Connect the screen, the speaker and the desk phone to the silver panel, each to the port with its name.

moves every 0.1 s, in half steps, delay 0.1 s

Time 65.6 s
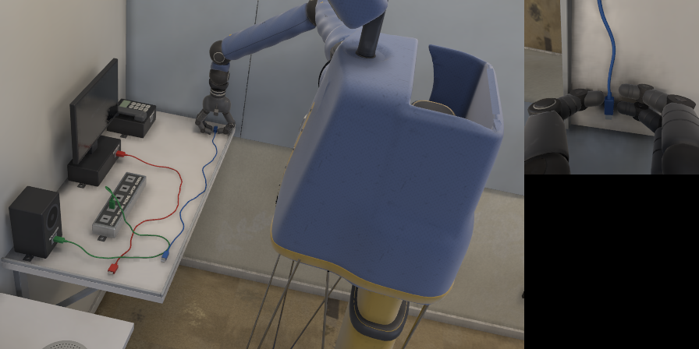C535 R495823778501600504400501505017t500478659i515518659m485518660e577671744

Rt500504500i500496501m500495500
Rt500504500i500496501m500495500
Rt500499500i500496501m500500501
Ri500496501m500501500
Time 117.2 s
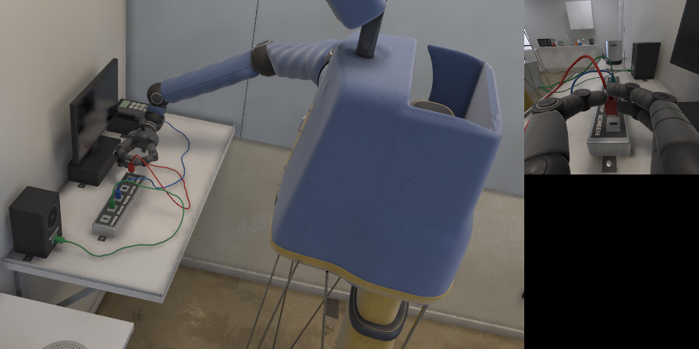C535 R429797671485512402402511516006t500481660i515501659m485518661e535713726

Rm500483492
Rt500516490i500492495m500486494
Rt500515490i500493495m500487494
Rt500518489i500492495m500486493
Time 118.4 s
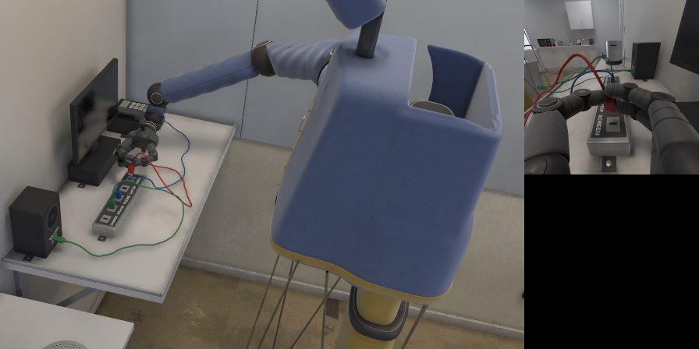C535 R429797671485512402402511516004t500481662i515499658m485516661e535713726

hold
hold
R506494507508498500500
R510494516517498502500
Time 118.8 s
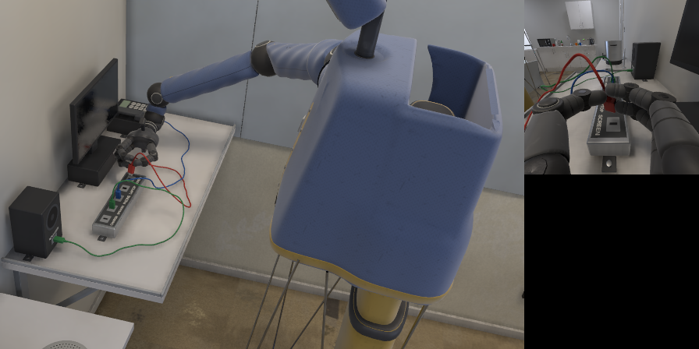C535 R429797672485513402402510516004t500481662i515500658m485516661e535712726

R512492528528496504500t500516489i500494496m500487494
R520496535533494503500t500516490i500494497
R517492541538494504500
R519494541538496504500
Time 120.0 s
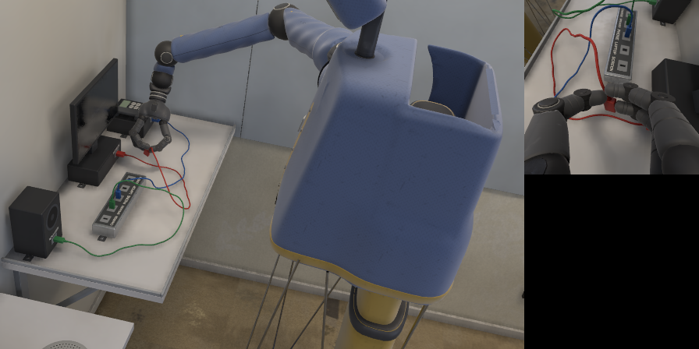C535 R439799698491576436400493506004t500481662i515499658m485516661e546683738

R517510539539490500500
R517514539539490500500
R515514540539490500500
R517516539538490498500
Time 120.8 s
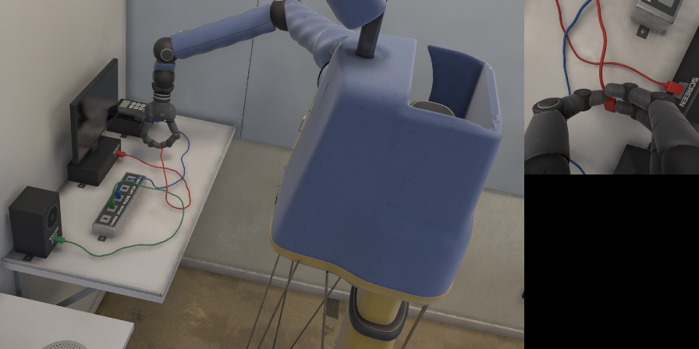C535 R446808719498599487401496487003t500481662i515499658m485516661e545675739

R514528528530492497500
R511534520524494499500
R506538511
R504538501
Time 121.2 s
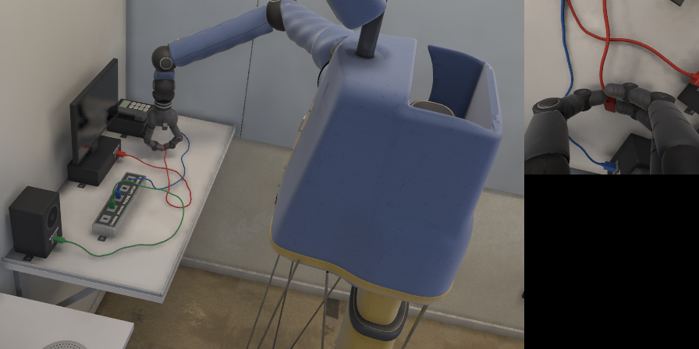C535 R448815725499600504402500482003t500481662i515499658m485516661e542677738

R502530498
R501520496
R501518496
R503522497
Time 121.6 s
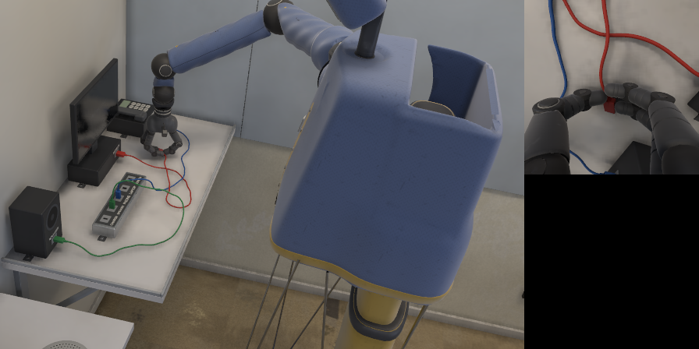C535 R447819724499600504402500482003t500481662i515499658m485516660e541679737

R504518499500500500500
hold
hold
R505512503t500526481i500487489m500479490
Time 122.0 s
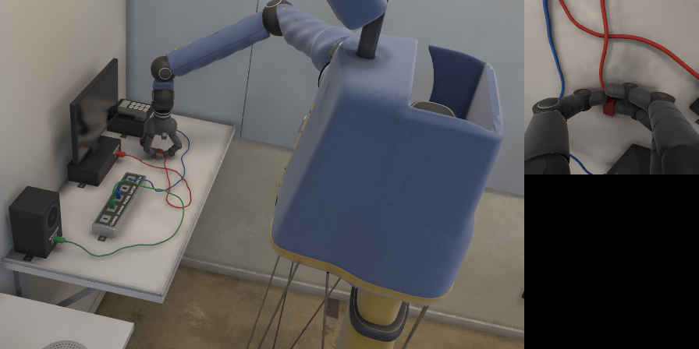C535 R447821724499600506402500482004t500481662i515499659m485516659e540680737

Rt500519488i500496494m500486494
R504508499t500502495i500513500m500502499
Rt500490499i500524502m500512501
Rt500486500i500524502m500513501
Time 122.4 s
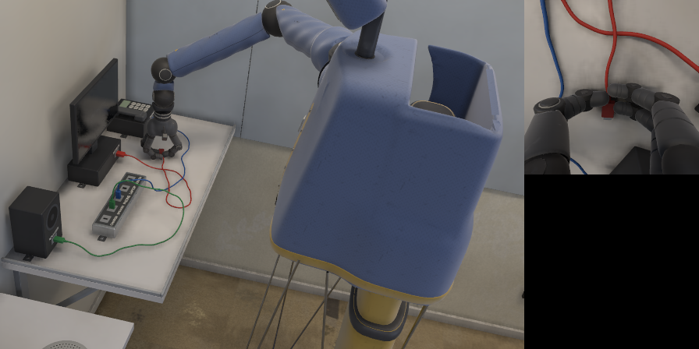C535 R448823725499600505402500482003t500485658i515506658m485515659e540681737

Rt500485502i500520502m500512501
Rt500489502i500514502m500507501
Rt500492502i500510502m500502501
Rt500490504i500503501m500498500
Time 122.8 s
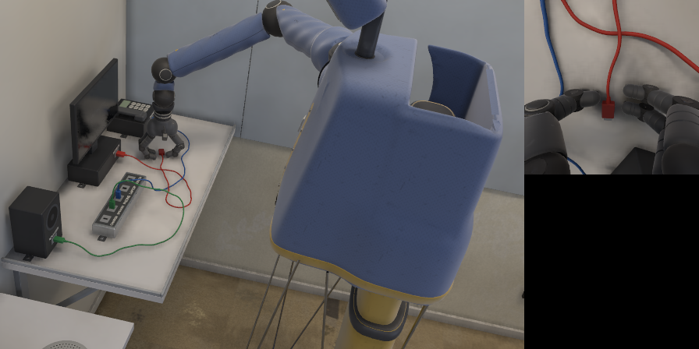C535 R448823724499600504402500482036t500470658i515528659m485528660e540681737

Rt500504500i500491498m500491496
Rt500515496i500483494m500484493
Rt500520491i500481493m500484493
Rt500500501i500505503m500507503
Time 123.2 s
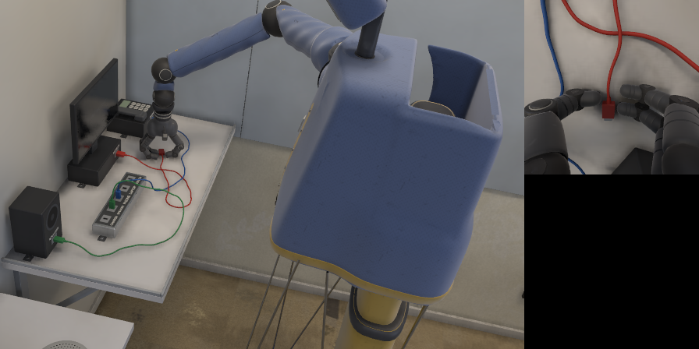C535 R448823724499600504402500482018t500477656i515518656m485517655e540681737

Rt500492504
Rt500489505m500515506
Ri500507503m500506502
Rt500496502i500505502m500501501
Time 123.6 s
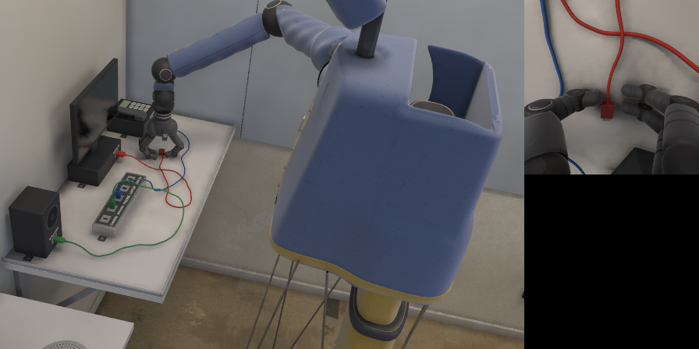C535 R448823724499600504402500482029t500473658i515524659m485527660e540681737

R506498501t500497502i500505502m500499500
R511496506
R513498512
R511500514
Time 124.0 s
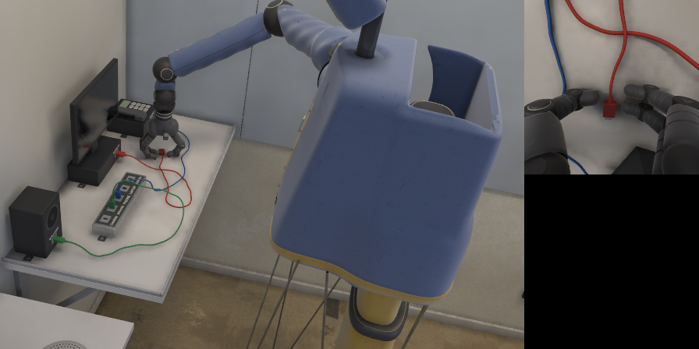C535 R449822726499600504402500482034t500470659i515528660m485527660e542681737

R506500511t500500501
R503502505
R502502502t500501500i500500501
hold
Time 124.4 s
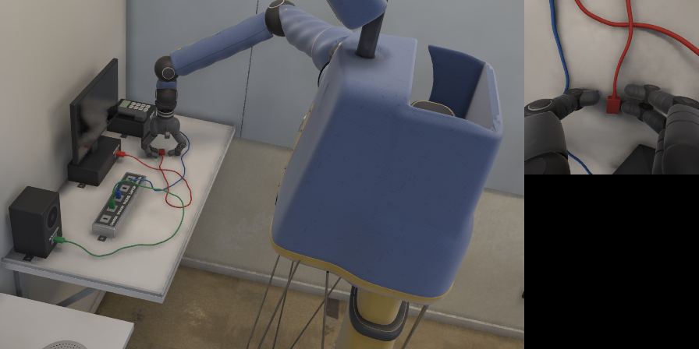C535 R450822727499600504402500482034t500471659i515528660m485526660e543681738

hold
Rt500501500i500499502
hold
R503500497500506500500
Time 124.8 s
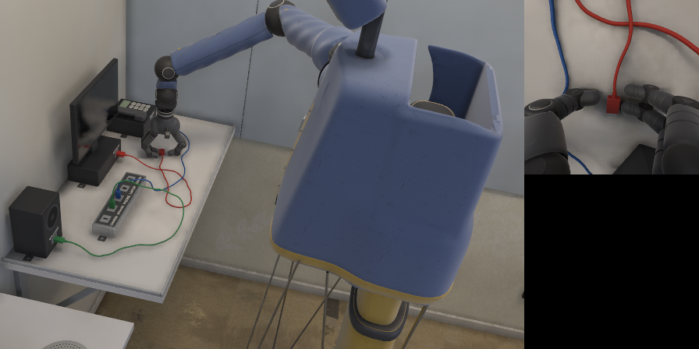C535 R449822727499600504402499482032t500472659i515527660m485526660e543681738

R503498497500512500500
hold
R503498497502504498500
Ri500501501
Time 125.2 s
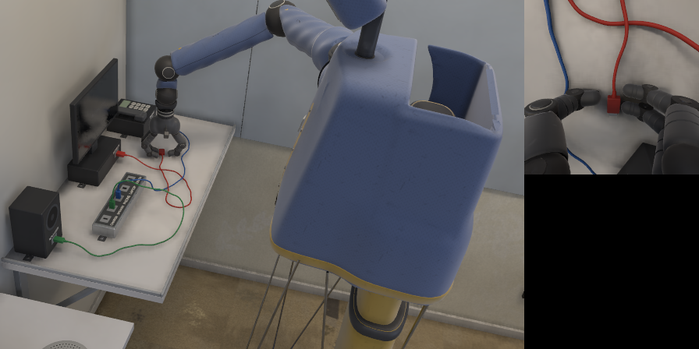C535 R450822727499600504401500487032t500472659i515526661m485526660e543681738

hold
Rt500500499
Ri500501500
hold
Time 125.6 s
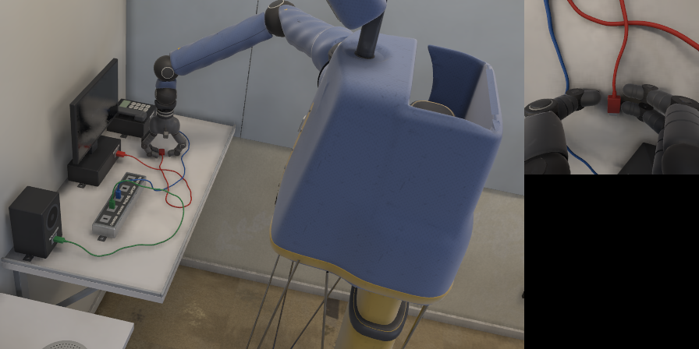C535 R450822727499600504401500488031t500472659i515526661m485526660e543681737

hold
hold
hold
hold
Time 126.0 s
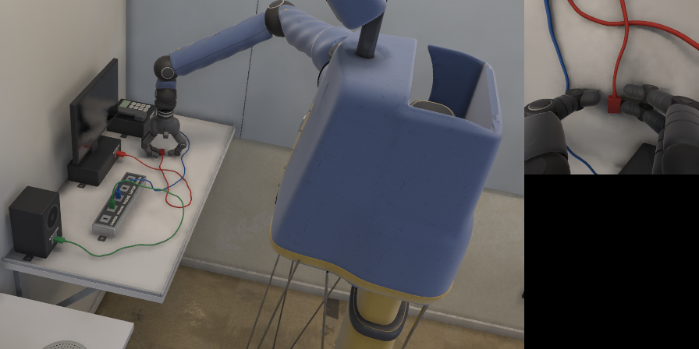C535 R450822727500600504401500488032t500472658i515526660m485526660e542681737

hold
hold
hold
hold
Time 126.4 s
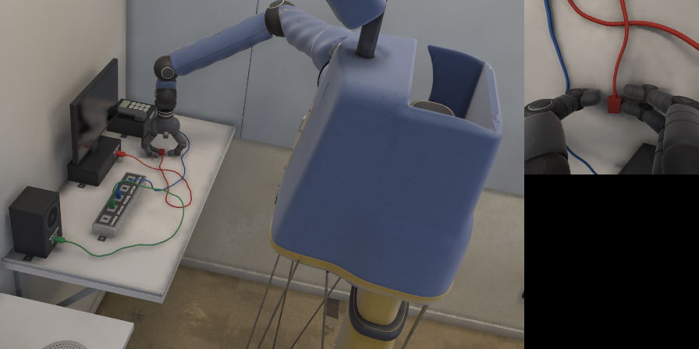C535 R450822727500600504401500488032t500472658i515526660m485526660e542681737

hold
hold
hold
hold
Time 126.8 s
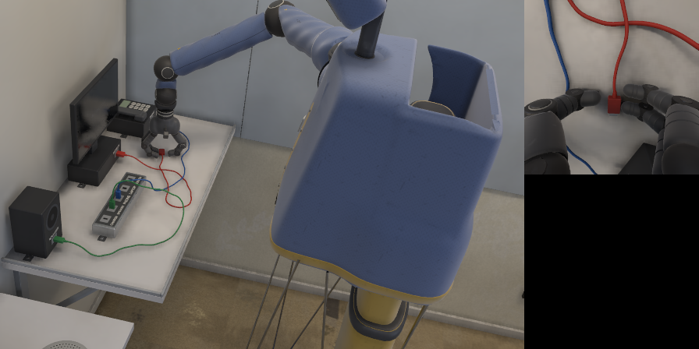C535 R450822727500600504401500488032t500472658i515526660m485526660e542681737

hold
hold
hold
hold
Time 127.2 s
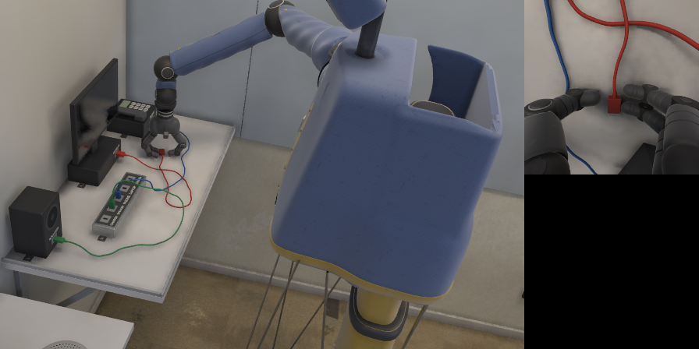C535 R450822727500600504401500488032t500472658i515526660m485526660e542681737

hold
R502492498
R502488498e494492499
R502478498
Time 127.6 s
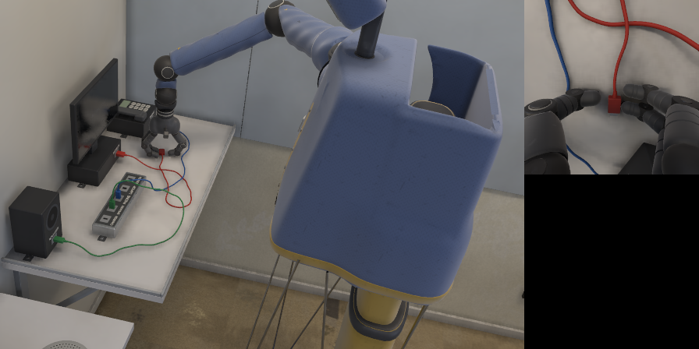C535 R450822727500600504401500488032t500472658i515527660m485526660e543681737

R502470498
R502460498i500500499
R502458498
R500468498
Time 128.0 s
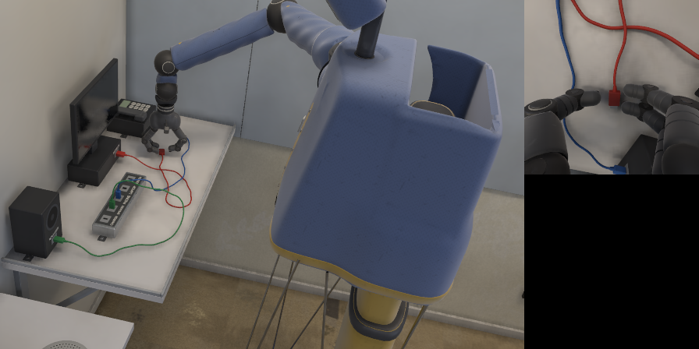C535 R450815727499600504401500488032t500472658i515527660m485526660e544677739

R502486498500500500500
hold
hold
R502498498
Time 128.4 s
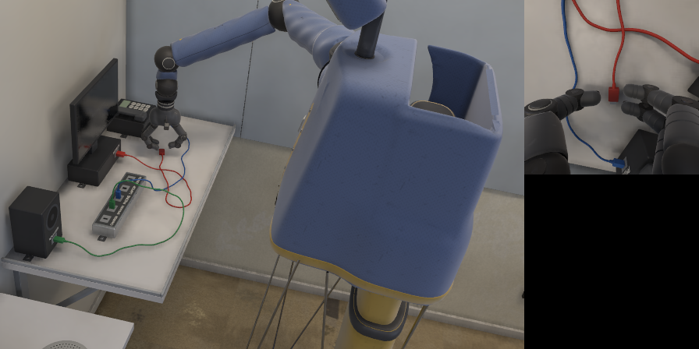C535 R450813727499600504401500488032t500472658i515527660m485526660e545676739

hold
R502498498
hold
hold
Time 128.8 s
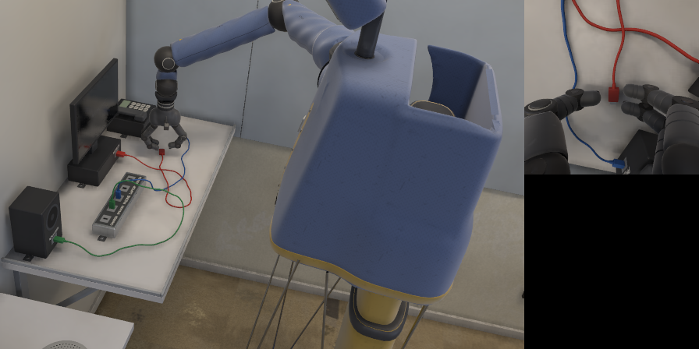C535 R450814727499600504401500488032t500472658i515527660m485526660e545677739

hold
hold
hold
hold
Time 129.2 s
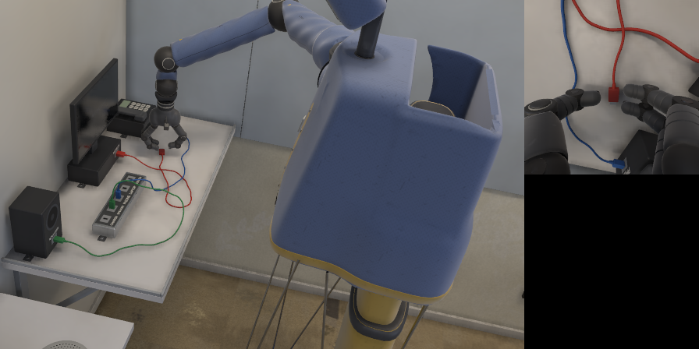C535 R450814727499600504401500488032t500472658i515527660m485526660e545677739

hold
hold
hold
hold
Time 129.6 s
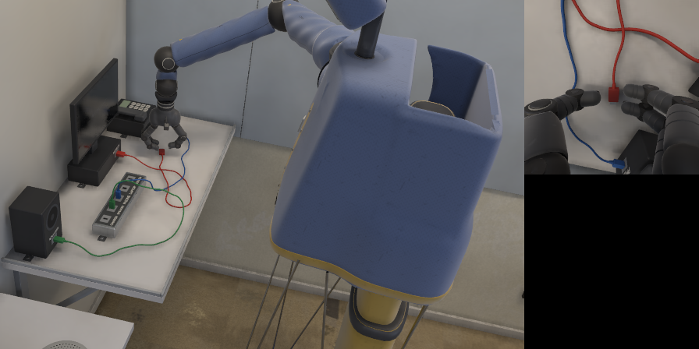C535 R450814727499600504401500488032t500472658i515527660m485526660e545677739

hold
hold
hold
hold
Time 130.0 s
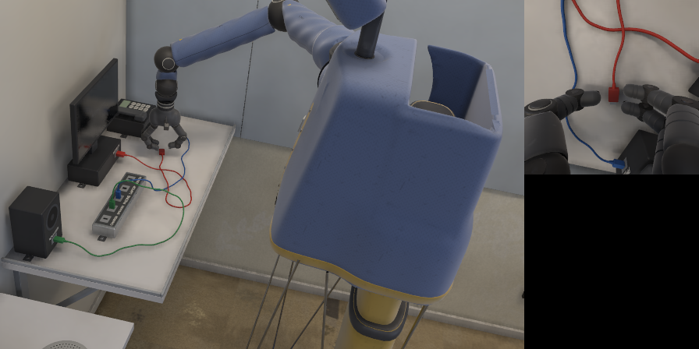C535 R450814727499600504401500488032t500472658i515527660m485526660e545677739

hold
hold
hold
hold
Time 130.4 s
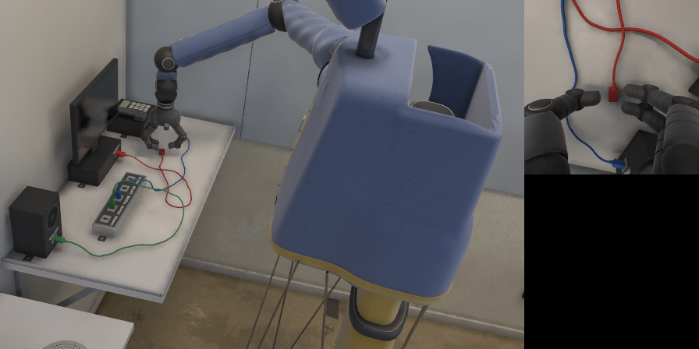C535 R450814727499600504401500488032t500472658i515527660m485526660e545677739

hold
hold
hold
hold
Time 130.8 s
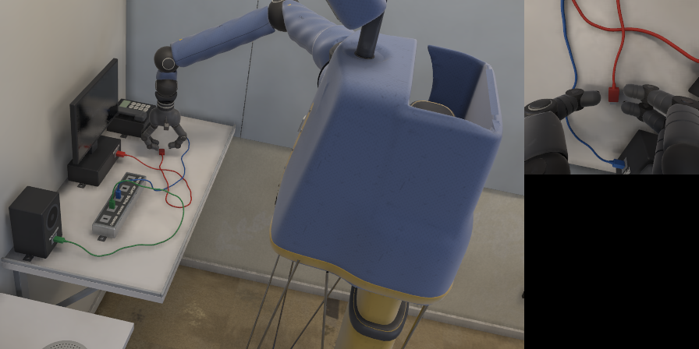C535 R450814727499600504401500488032t500472658i515527660m485526660e545677739

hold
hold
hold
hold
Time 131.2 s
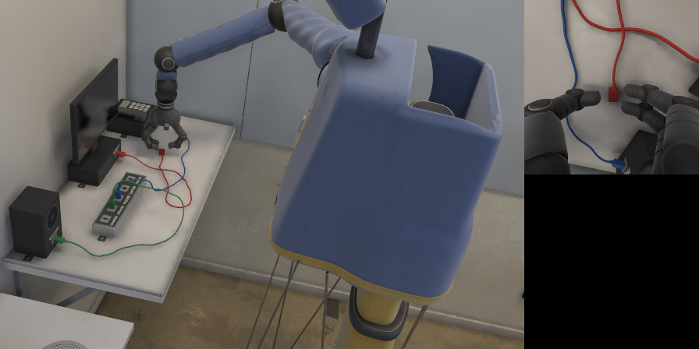C535 R450814727499600504401500488032t500472658i515527660m485526660e545677739

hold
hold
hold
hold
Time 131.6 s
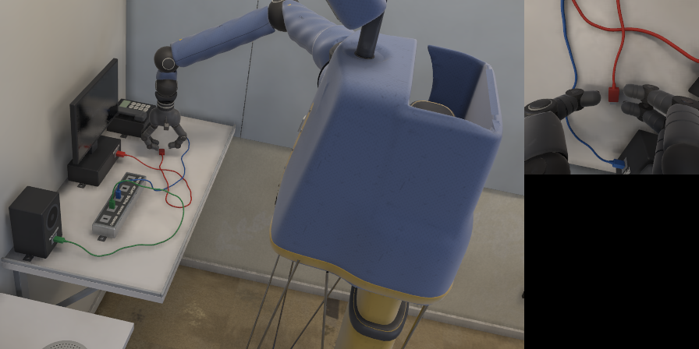C535 R450814727499600504401500488032t500472658i515527660m485526660e545677739

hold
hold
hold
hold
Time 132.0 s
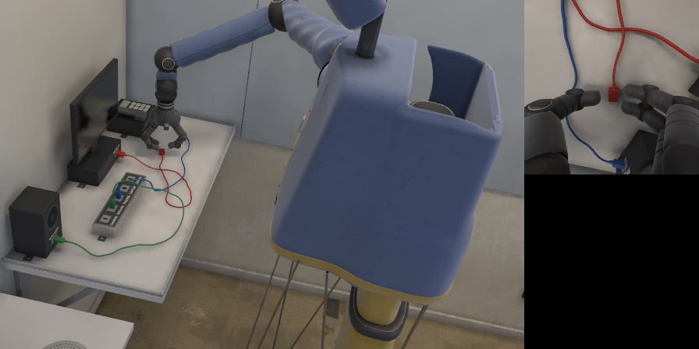C535 R450814727499600504401500488032t500472658i515527660m485526660e545677739

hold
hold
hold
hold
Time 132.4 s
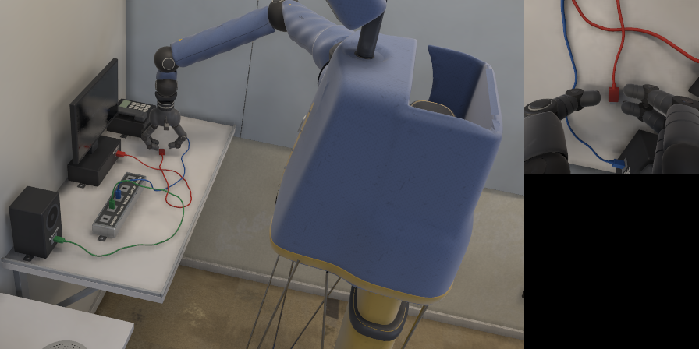C535 R450814727499600504401500488032t500472658i515527660m485526660e545677739

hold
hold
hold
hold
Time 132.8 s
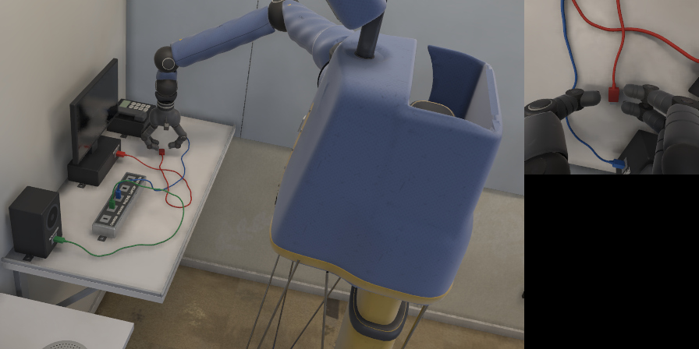C535 R450814727499600504401500488032t500472658i515527660m485526660e545677739

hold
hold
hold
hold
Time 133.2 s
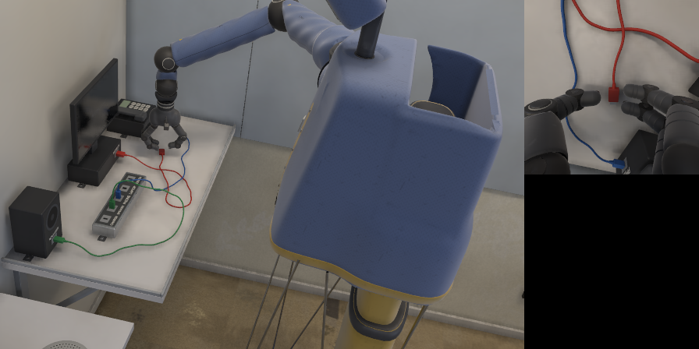C535 R450814727499600504401500488032t500472658i515527660m485526660e545677739

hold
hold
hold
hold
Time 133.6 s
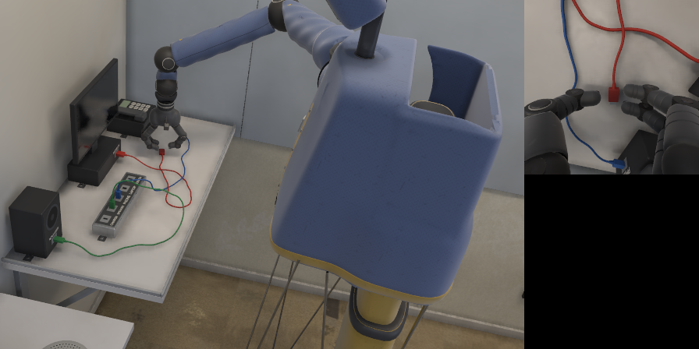C535 R450814727499600504401500488032t500472658i515527660m485526660e545677739

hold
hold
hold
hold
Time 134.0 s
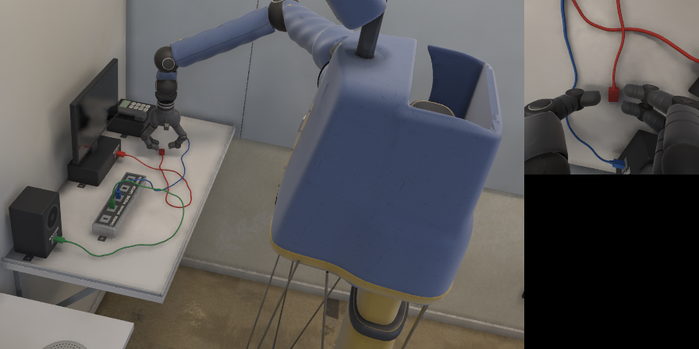C535 R450814727499600504401500488032t500472658i515527660m485526660e545677739

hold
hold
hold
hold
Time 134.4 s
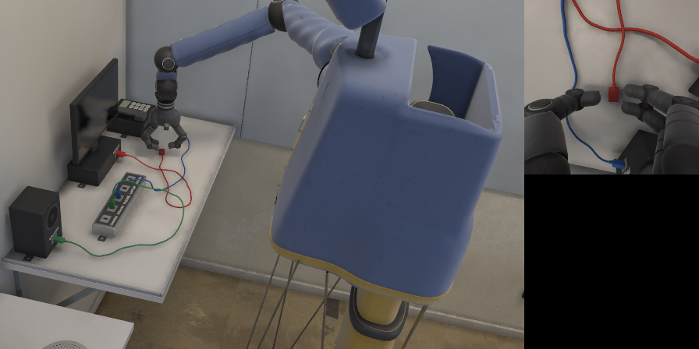C535 R450814727499600504401500488032t500472658i515527660m485526660e545677739

R501514496500498500500
R500530492500496500500
R500532492
R499526494500498502500
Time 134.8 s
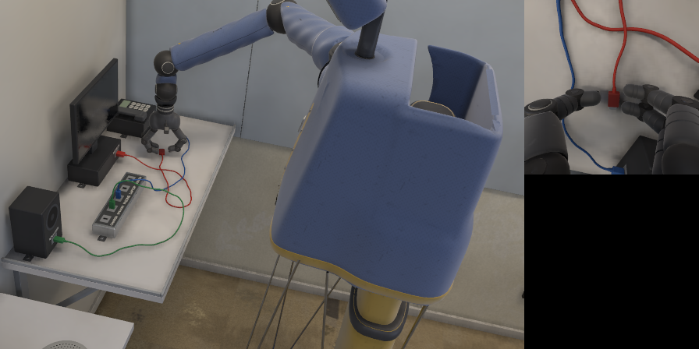C535 R450819727500600504401500486032t500472658i515527660m485526660e543679738

R501522496
R501518496
hold
R502502498i500500501
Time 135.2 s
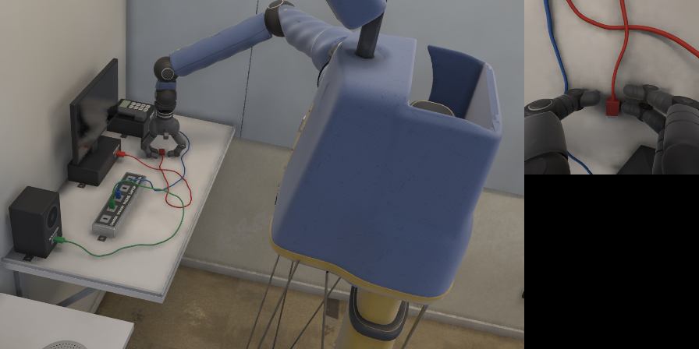C535 R449823726499600504401500485031t500472658i515526659m485526660e542681737

Rt500500501
Ri500501502
Rt500504501i500497502m500496501
R502500502i500496501m500495500
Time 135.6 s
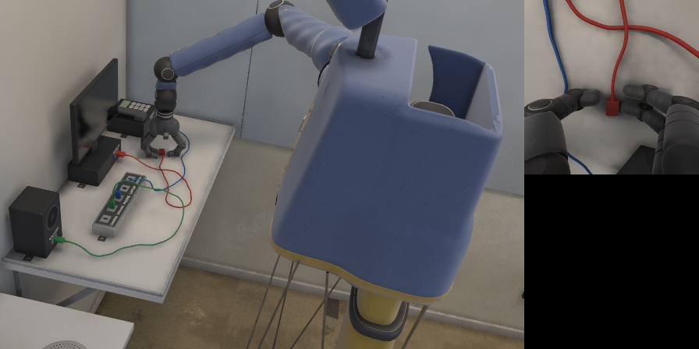C535 R449823726499600504401499486030t500473658i515525659m485526660e542681737

R503498503t500504500m500495500
Rt500503500i500496501m500495500
Rt500503500i500496501m500495500
Ri500496501m500495500
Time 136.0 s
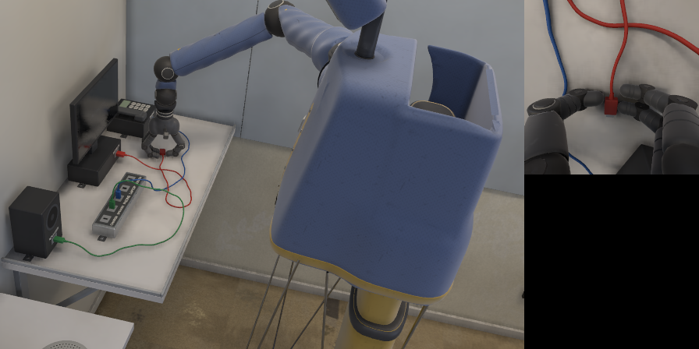C535 R449823727499600504401499486020t500477658i515520659m485519660e542681737

Rt500503500i500496501m500495500
Rt500498500i500496500m500500499
Ri500496500m500501499
Ri500495500
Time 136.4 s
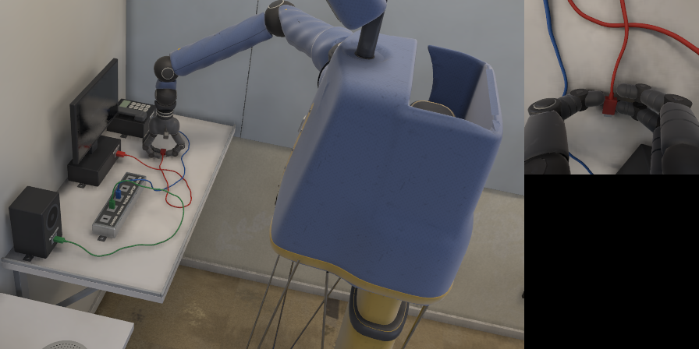C535 R449823727499600504401499486017t500478658i515516660m485518660e542681737

hold
Ri500496501
Ri500496501
Ri500496501
